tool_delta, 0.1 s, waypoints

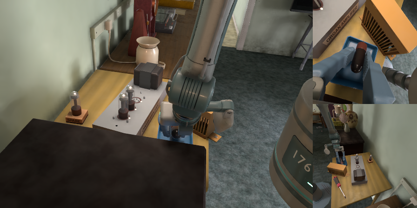R 102 468 562, 6 85 52, 100 -6 -3, 28. Base. Camera 519, 4 56 83, 100 -7 0

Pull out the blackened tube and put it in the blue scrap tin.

R490501501499480500498 B500500500
